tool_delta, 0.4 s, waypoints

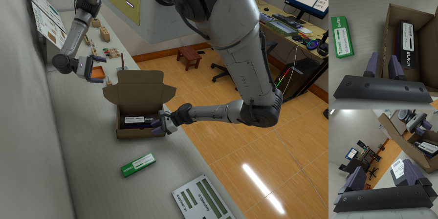R -234 546 700, 100 9 2, -4 56 -83, 94. L 39 703 495, -78 61 -10, -13 0 99, 30. Base. Camera 1539, 9 75 66, 99 -12 0

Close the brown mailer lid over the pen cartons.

R500514496501501500500 L507500493500500500508 B500500500
